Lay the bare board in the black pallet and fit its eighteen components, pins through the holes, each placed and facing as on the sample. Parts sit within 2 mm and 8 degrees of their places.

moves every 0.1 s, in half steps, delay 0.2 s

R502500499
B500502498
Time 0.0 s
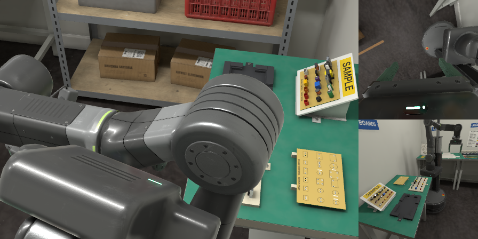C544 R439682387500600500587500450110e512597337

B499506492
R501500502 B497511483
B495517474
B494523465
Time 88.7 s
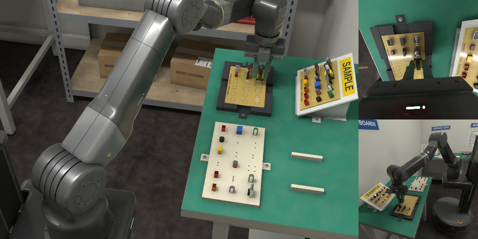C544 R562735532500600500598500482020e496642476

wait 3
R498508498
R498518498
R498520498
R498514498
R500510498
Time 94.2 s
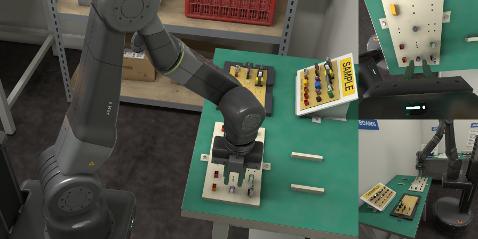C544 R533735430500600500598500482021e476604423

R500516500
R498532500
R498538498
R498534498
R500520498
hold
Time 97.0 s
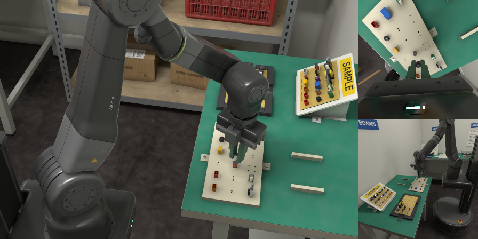C544 R537731449500600499573499431012e476605430

R519498609502596500500
R518498607502596500500
R520498607502596500500
R520498609502596500500
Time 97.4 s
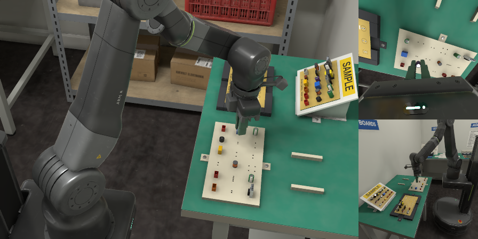C544 R542731473500600500510500401012e480610442

R518498609500598500500
R518498607500598498500
R520500607502596498500
R520500607502596500500
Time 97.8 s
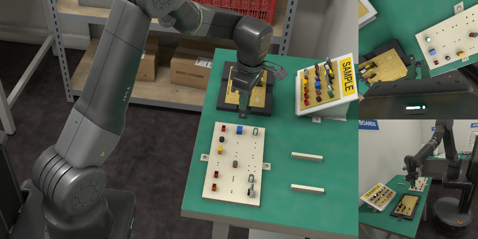C544 R546731493500600500451500413012e484617454

R518500607502596500500
R518502603502590498500
R515506591502580498500
R511518559502556500500
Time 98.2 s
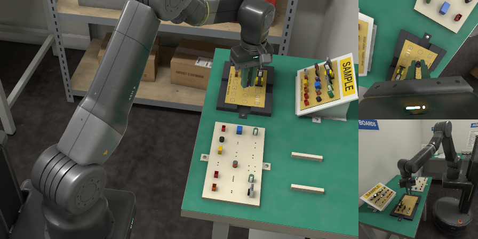C544 R551731520500600500403499475012e488628467

R504530528500528500500
R500522506500510500500
hold
hold
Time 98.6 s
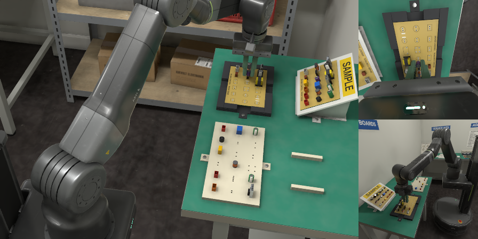C544 R553734533500600500401500516012e491638476

hold
hold
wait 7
R498508498
R498518498
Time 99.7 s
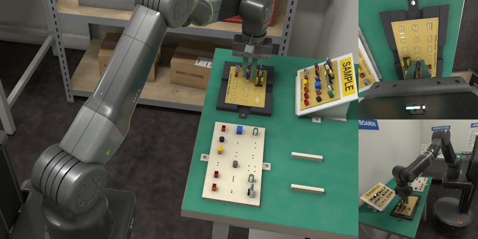C544 R553736534500600500402500518012e491638477

R498520498
R500516498
R500510498
R500506498
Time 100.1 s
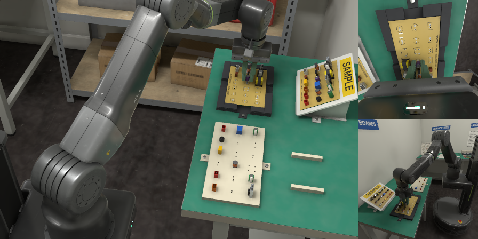C544 R553740534500600500402500518012e492639477

R498504500
R498506500
hold
hold
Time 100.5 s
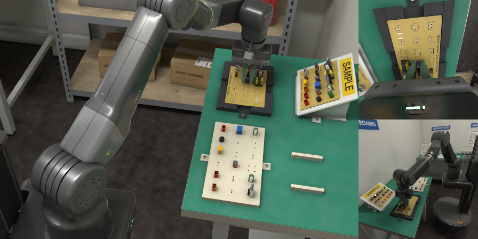C544 R554741534500600500402500518012e492640478

hold
hold
R498498498500500500510
R498498498500500500505
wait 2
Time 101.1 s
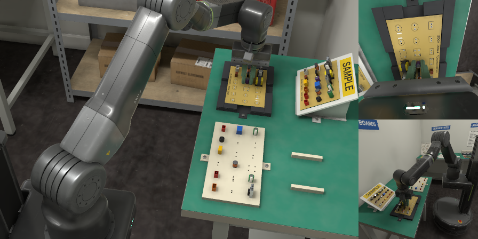C544 R553742534500600500402500518012e493641478

hold
hold
hold
hold
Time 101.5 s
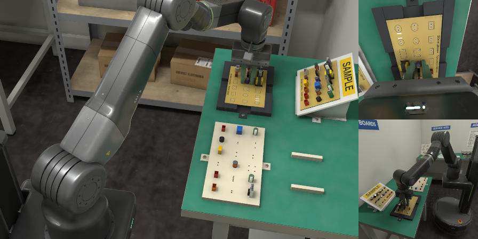C544 R553742534500600500402500518017e493641478

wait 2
R498470496
R495444488
R484442455
R472464420
R464480398
R462492395
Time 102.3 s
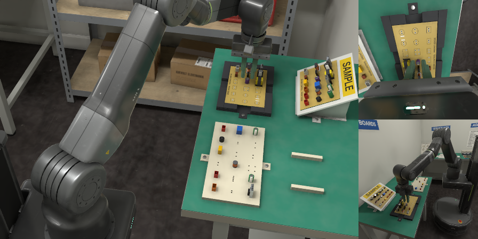C544 R552734530500600500402500518017e490634474

R462498393500500500500
R462500393
R459500391
R461498391
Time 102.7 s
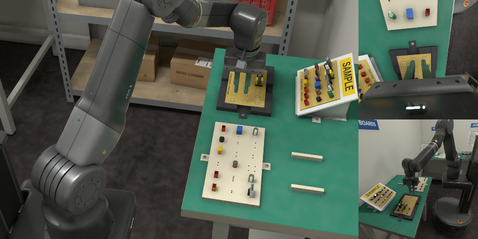C544 R545731511500600500402500518017e484621460

R462498393
R462498393
R462498395
R464500400
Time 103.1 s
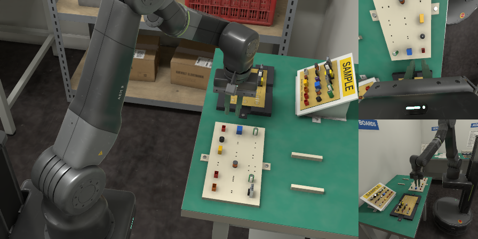C544 R536732485500600501402500518017e478611447

R474512424
R482520451
R492516479
hold
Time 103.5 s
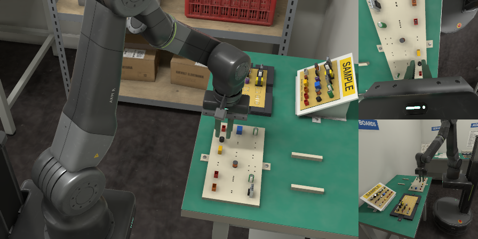C544 R529732465500600501402500518017e473606437

hold
R498498498
R498502498
R500516498
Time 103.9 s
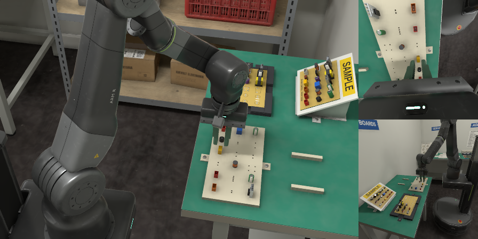C544 R528735463500600500402500518017e473606436

R500530498
R500536498
R500534500
R500520500
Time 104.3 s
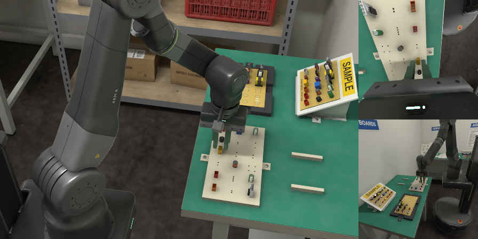C544 R528738463500600500402500518017e475607438

R498506498
hold
R498498498500500500490
hold
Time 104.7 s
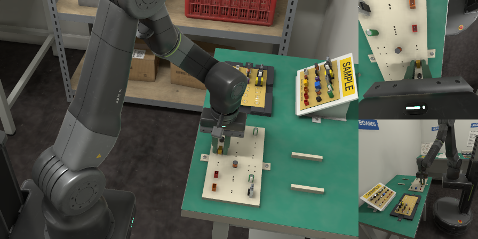C544 R528743463500600500402500518017e478609441

hold
hold
hold
hold
R500500498500500500497
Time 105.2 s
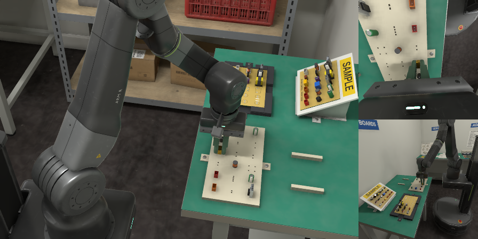C544 R528743463500600500402500518009e478609441

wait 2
R500474500
R500450504
R506444530
R513454561
R519472587
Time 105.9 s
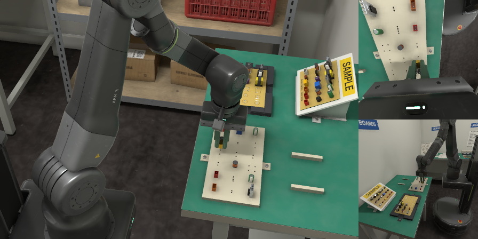C544 R528736464500600500402500518009e475607438

R519488595
R520498599
R522498601
R522498601
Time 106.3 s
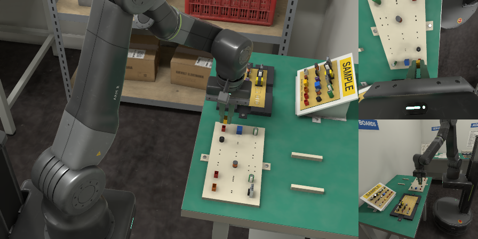C544 R532731480500600499402500518009e475609444

R522498599
R522498599
R522498599
R522498599
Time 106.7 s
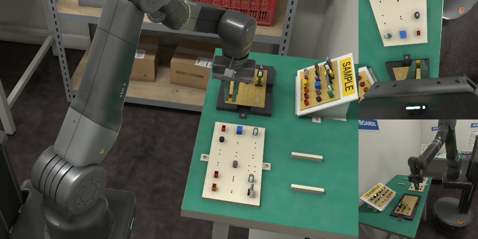C544 R538731504500600499402500518009e479616456

R520498599
R519500593
R516506581
R510518551
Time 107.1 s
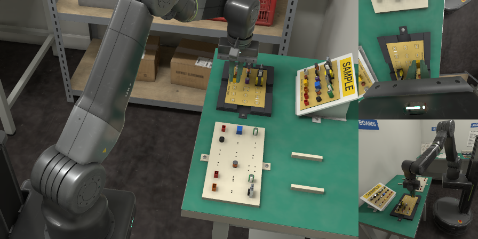C544 R542731526500600499402500518009e483626468

R504528524
R500520504
hold
R500498498
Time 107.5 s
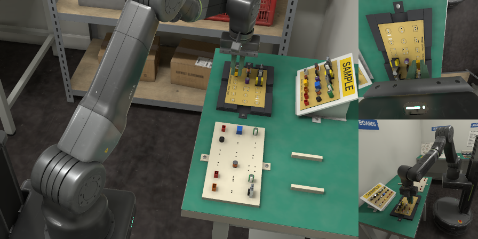C544 R544736535500600499402500518009e486634476

hold
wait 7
R498508498
R498518498
R498522498
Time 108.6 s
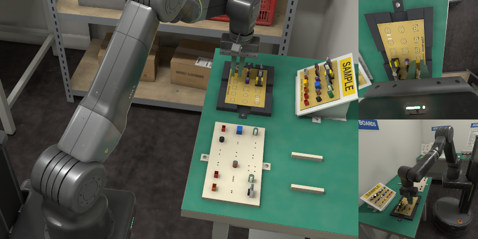C544 R545736535500600500402500518009e487635477

R498516498
R498510500
R500508500
R500506498
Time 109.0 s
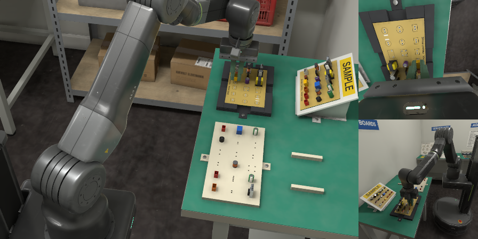C544 R545739535500600500402500518009e487636478

R500506498
R498502498
hold
hold
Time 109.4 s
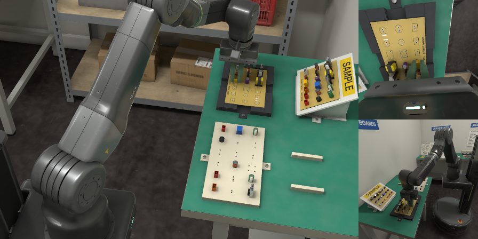C544 R545742535500600500402500518009e488637478

hold
R498498498502500500505
hold
hold
hold
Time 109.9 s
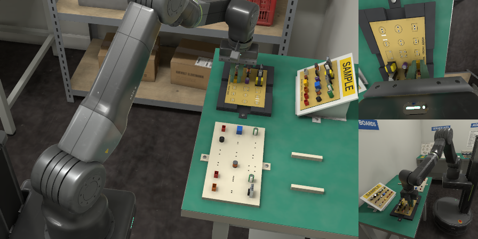C544 R544742535500600500402500518010e488637478

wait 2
R500472498
R499446490
R499444456
R500462420
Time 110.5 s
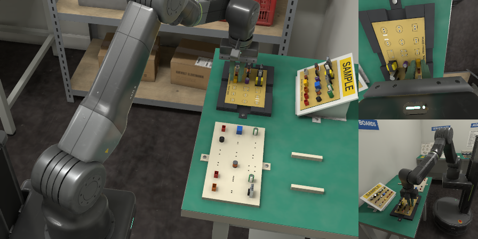C544 R545740535500600500402500518014e487636478

R500480398
R499494390498500500506
R499500390
R499498390
